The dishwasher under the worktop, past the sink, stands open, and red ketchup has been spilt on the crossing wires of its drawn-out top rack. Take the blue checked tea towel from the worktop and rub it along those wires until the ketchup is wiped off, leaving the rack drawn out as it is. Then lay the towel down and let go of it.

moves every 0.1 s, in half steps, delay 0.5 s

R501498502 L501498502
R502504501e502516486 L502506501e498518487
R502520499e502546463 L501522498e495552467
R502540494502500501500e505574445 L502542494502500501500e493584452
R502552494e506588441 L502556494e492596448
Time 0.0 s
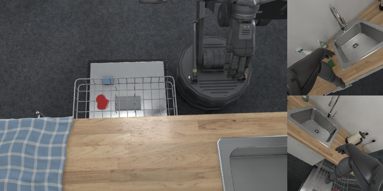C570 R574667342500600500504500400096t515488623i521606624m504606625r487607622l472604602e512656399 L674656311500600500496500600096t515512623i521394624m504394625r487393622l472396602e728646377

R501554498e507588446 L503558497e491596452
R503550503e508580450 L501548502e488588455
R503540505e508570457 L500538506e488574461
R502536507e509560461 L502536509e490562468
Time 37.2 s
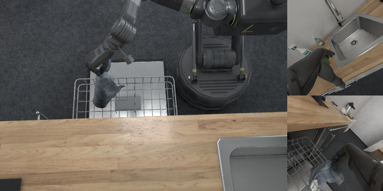C570 R461725357491599490409488460000t515538624i522550626m502550626r488556620l472548610e502705448 L674676311500600500496500600096t515512623i521394624m504394625r487393622l472396602e726681359

R538438461492496506500
R532454470495496505500
R524468480495498503500
R513482489
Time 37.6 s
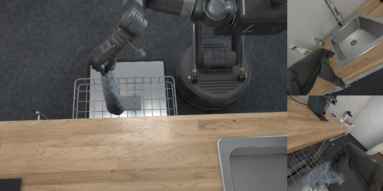C570 R469705348487598483411481458000t515538624i522550626m502550626r488556620l472548610e499705436 L673676311500600500496500600096t515512623i521394624m504394625r487393622l472396602e726681359

hold
R501496502
hold
hold
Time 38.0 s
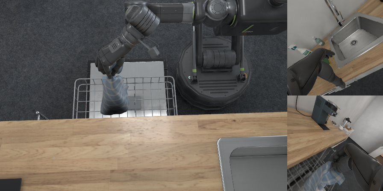C570 R476694340484596478413476457000t515538624i522550626m502550626r488556620l472548610e498709418 L673676311500600500496500600096t515512623i521394624m504394625r487393622l472396602e726681359

hold
hold
R501498502
hold
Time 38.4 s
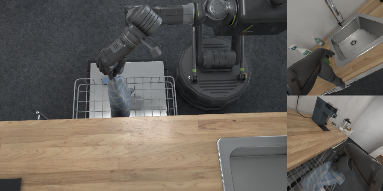C570 R477693339484596477413475457000t515538624i522550626m502550626r488556620l472548610e498710414 L673676311500600500496500600096t515512623i521394624m504394625r487393622l472396602e726681359

hold
hold
hold
hold
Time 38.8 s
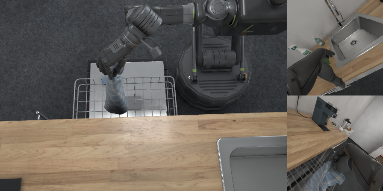C570 R477693339484596477413475457000t515538624i522550626m502550626r488556620l472548610e498710414 L674676311500600500496500600096t515512623i521394624m504394625r487393622l472396602e726681359

hold
hold
hold
hold
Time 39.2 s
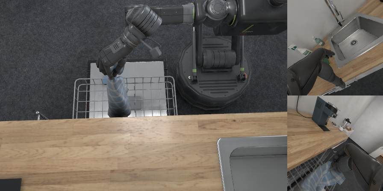C570 R477693339484596477413475457000t515538624i522550626m502550626r488556620l472548610e498710414 L674676311500600500496500600096t515512623i521394624m504394625r487393622l472396602e726681359

hold
hold
hold
hold
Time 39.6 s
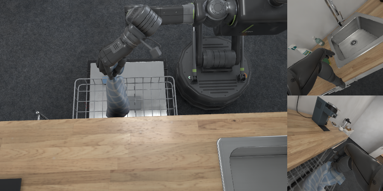C570 R477693339484596477413475457000t515538624i522550626m502550626r488556620l472548610e498710414 L673676311500600500496500600096t515512623i521394624m504394625r487393622l472396602e726681359

hold
hold
hold
hold
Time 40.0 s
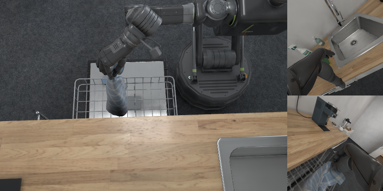C570 R477693339484596477413475457000t515538624i522550626m502550626r488556620l472548610e498710414 L673676311500600500496500600096t515512623i521394624m504394625r487393622l472396602e726681359

hold
hold
hold
hold
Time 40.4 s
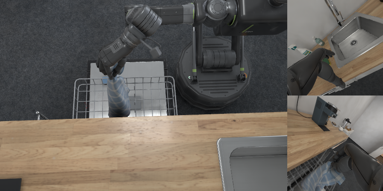C570 R477693339484596477413475457000t515538624i522550626m502550626r488556620l472548610e498710414 L673676311500600500496500600096t515512623i521394624m504394625r487393622l472396602e726681359

hold
hold
hold
hold
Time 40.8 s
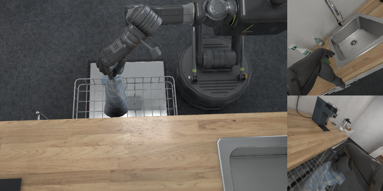C570 R477693339484596477413475457000t515538624i522550626m502550626r488556620l472548610e498710414 L673676311500600500496500600096t515512623i521394624m504394625r487393622l472396602e726681359

hold
hold
hold
hold
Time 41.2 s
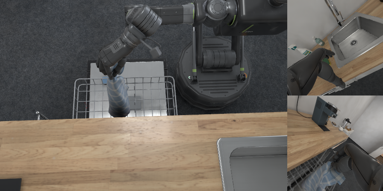C570 R477693339484596477413475457000t515538624i522550626m502550626r488556620l472548610e498710414 L673676311500600500496500600096t515512623i521394624m504394625r487393622l472396602e726681359

hold
hold
R502474501496498507500
R502446499492496512500
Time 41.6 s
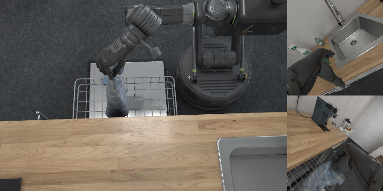C570 R477693339484596477413475457000t515538624i522550626m502550626r488556620l472548610e498710414 L673676311500600500496500600096t515512623i521394624m504394625r487393622l472396602e726681359

R504422493491494518500e506502441
R503408488489492524500e511490439
R502394486486490527500e513474448
R499388481483490529500
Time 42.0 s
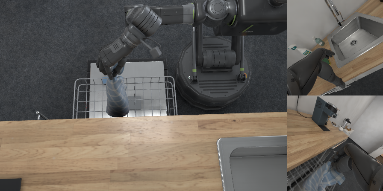C570 R477693339483596477413475457000t515538624i522550626m502550626r488556620l472548610e498710414 L673676311500600500496500600096t515512623i521394624m504394625r487393622l472396602e726681359

R499386475483490529500
R499392466483490529500
R499394454483490529500
R495400445483490529500
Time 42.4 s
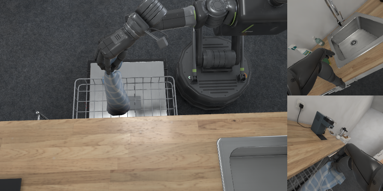C570 R477676337472591469420459455000t515538624i522551626m502550626r488556620l472548610e500710404 L673676311500600500496500600096t515512623i521394624m504394625r487393622l472396602e726681359

R494412434483490529500
R492426421485490525500
R490446405486492521500e515458500
R490464395489492518500e503440534
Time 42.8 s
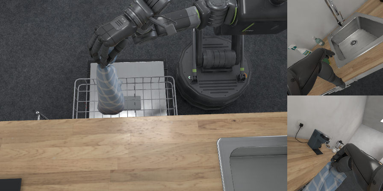C570 R475653330458579456434440456000t516539624i522551626m502550626r488556620l472548610e504702391 L674676311500600500496500600096t515512623i521394624m504394625r487393622l472396602e726680359

R482484389490494514500e512446516
R482496382491492510500e527454487
R487532394496494505500e525484472
R490564410502494501500e515502471
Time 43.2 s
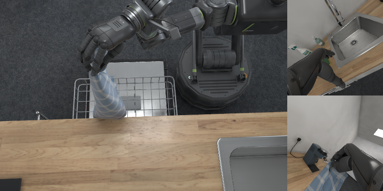C570 R473635314448566445449425458000t516539624i522551626m502550626r488556620l472548610e511694382 L673676311500600500496500600096t515512623i521394624m504394625r487393622l472396602e726680359

R492592435507496496500e497526489 L502500501
R496604463510498493500
R498614485513500489500
R502612494516500488500
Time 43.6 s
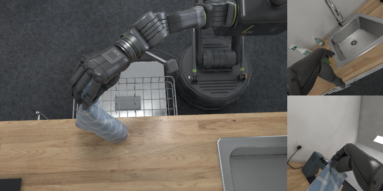C570 R471633291446559440457419459000t516539624i522552626m502550626r488556620l472548610e514684383 L674675311500600500496500600096t515512623i521394624m504394625r487393622l472396602e725681359

R502612499516500486500
R501612498515500485500
R500614500515500485500
R499612502516498488500
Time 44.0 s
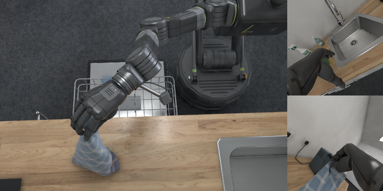C570 R469653279449564443455424453000t516539624i522552626m502550626r488556620l472548610e514687380 L673676310500600500496500600096t515512623i521394624m504394625r487393622l472396602e726681359

R499602502514498487500
R501592502513500489500
R501578502511500491500
R502562501509500492500
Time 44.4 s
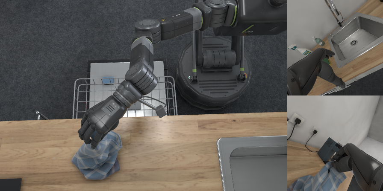C570 R469677279455575451448434446000t516539624i522552626m502549626r488556620l472548610e509697383 L674676311500600500496500600096t515512623i521394624m504394625r487393622l472396602e726681359

R501546502507500491500
R501534502505500495500
R501518502
hold
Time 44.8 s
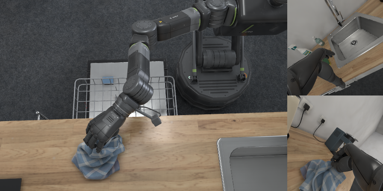C570 R469699279462583459444444439000t516539624i522552626m502549626r488556620l472548610e506703387 L674676311500600500496500600096t515512623i521394624m504394625r487393622l472396602e726681359

R503498503501500498500
hold
hold
hold
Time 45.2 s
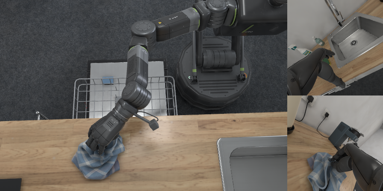C570 R469709279465586463442449437000t516539624i522552626m502549626r488556620l472548610e506706388 L674676311500600500496500600096t515512623i521394624m504394625r487393622l472396602e726681359

Rt503529486i497482492m502494496r500502501l499504501
R501494502t500505497i499505500m501509500r499514503l496516503
R501492502t499475501i500527501m501530501r498527502l498533501
R502490501t499466500i499533499m500535500r499523501l501534499
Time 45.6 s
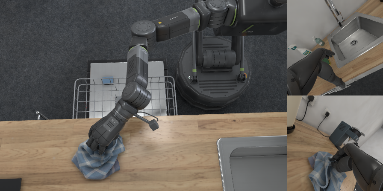C570 R469710279466586463441450437000t516539624i522552626m502549626r488556620l472548610e506706388 L674676311500600500496500600096t515512623i521394624m504394625r487393622l472396602e726681359

R501488502t500462500i499529498m502527499r501513500l505520498
R503484503t500472497i499515498m501513498r502510499l503511497
R505476505t500482497m501505499r501507499l501505498
R507466506i500501500
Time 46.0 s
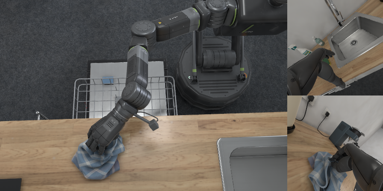C570 R469710279466586463441450437001t516540623i522555627m503555626r487564622l469559612e506706388 L674676311500600500496500600096t515512623i521394624m504394625r487393622l472396602e726681359

R512450516t500502500
R520436524t500509502e501478504
R532426540t500510502
R545422554
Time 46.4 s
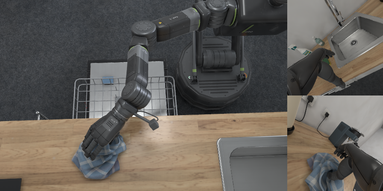C570 R469708279466587463441450437069t515503624i521587625m504587625r487584622l472587610e506705387 L674676311500600500496500600096t515512623i521394624m504394625r487393622l472396602e726681359

R552430567
R557438570t500502500
R557450570
R554460565
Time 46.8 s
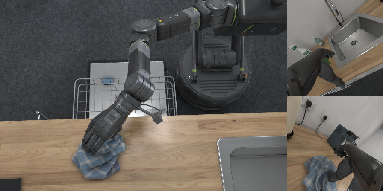C570 R472697282466586463441450437073t515500623i521588625m504589625r487589621l473587610e506703387 L674676311500600500496500600096t515512623i521394624m504394625r487393622l472396602e726681359

R541472551
R529480535
R517490520
hold
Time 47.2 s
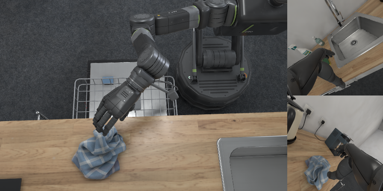C570 R481685294466586463441449437069t515505624i521588625m504589625r487589621l473587610e504700393 L674676311500600500496500600096t515512623i521394624m504394625r487393622l472396602e726681359

hold
hold
hold
hold
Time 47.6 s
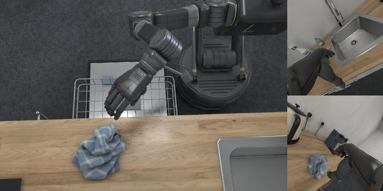C570 R490678305466586463441449437068t515506624i521588625m504589625r487589621l473587610e503700397 L674676311500600500496500600096t515512623i521394624m504394625r487393622l472396602e726681359

hold
hold
hold
hold
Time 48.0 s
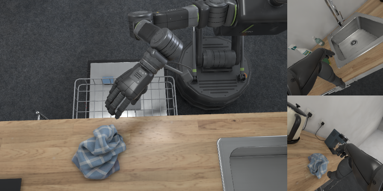C570 R490679306466586463441450437068t515506624i521588625m504589625r487589621l473587610e503700397 L673676311500600500496500600096t515512623i521394624m504394625r487393622l472396602e726681359

hold
hold
hold
hold
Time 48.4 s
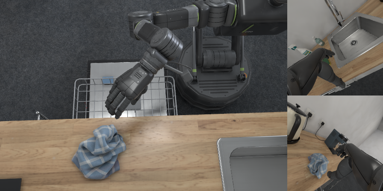C570 R490678306466586463441450437068t515506624i521588625m504589625r487589621l473587610e503700397 L674676311500600500496500600096t515512623i521394624m504394625r487393622l472396602e726681359

hold
hold
hold
hold
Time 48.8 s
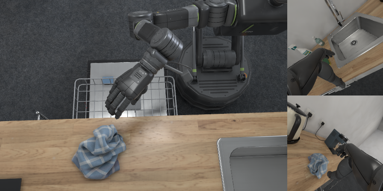C570 R490678306466586463441450437068t515506624i521588625m504589625r487589621l473587610e503700397 L674676311500600500496500600096t515512623i521394624m504394625r487393622l472396602e726681359

hold
hold
